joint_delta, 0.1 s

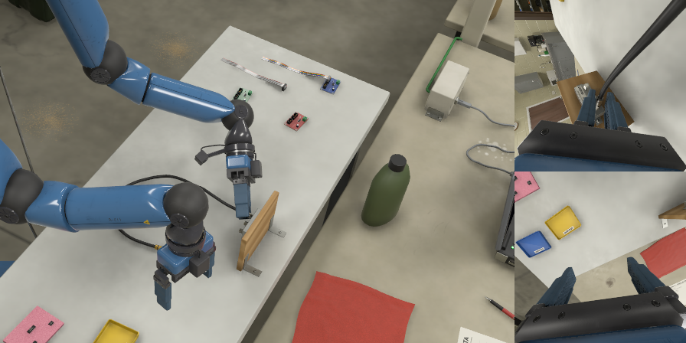R joints -11 31 84 0 -112 29, 606 -119 205, 6 0 -100, 31 95 2, 94. L joints 21 15 62 62 -73 -25, 590 210 58, 47 -72 -51, 2 58 -81, 20. Torso joints 815. Base. Camera 961 -959 1517, -20 65 -73, 90 41 12

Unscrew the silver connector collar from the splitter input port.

L439444659295544585500 B500500500
